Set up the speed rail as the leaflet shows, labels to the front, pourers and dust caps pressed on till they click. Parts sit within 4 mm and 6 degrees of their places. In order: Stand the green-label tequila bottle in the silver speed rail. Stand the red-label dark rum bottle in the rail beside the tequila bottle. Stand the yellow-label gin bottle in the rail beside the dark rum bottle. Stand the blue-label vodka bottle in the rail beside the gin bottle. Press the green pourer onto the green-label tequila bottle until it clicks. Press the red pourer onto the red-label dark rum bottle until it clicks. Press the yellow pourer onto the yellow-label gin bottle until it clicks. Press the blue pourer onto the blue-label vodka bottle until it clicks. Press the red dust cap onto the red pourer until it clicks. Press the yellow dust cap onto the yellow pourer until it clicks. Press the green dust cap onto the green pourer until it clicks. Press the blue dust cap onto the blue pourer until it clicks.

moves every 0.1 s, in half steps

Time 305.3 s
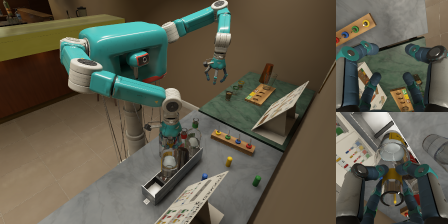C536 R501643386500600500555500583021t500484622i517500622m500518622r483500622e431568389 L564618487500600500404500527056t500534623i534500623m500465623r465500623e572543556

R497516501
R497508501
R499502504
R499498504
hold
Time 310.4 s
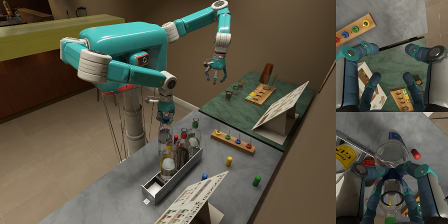C536 R496643427500600500580500560020t500484621i516500622m500518622r483500622e438562394 L564618487500600500404500527056t500534623i534500623m500465623r465500623e572543556

R481446482500494500500t500526482i464500470
R469442467500492500500m500462469r537500469e460462481
R457444448500490500500t500525482m500463469e443460475
R448448434500490500500i465500471m500463470r537500470
R445450422498490499500
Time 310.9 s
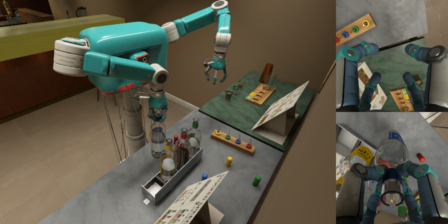C536 R486631413500600500575500566020t500484621i516500622m500518622r483500622e425554388 L564618487500600500404500527056t500534623i534500623m500465623r465500623e572543556

R446456416498490499500
R451462412500490500500
R459468408500490500500e437492485
R469472404500490500500e452494491
R481474406498490499500e470502493
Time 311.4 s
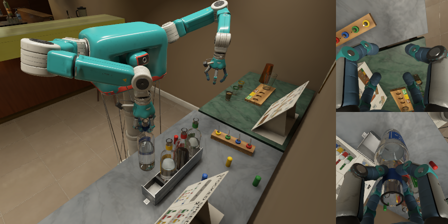C536 R475623388500600501569499573020t500484621i516500622m500518622r483500622e406551382 L564618487500600500404500527056t500534623i534500623m500465623r465500623e572543556

R499478415498490499500e491506497
R515482425498490499500e511510500
R528484440498490499500e531510503
R536484454500490500500e538512506
R533486469e540510506
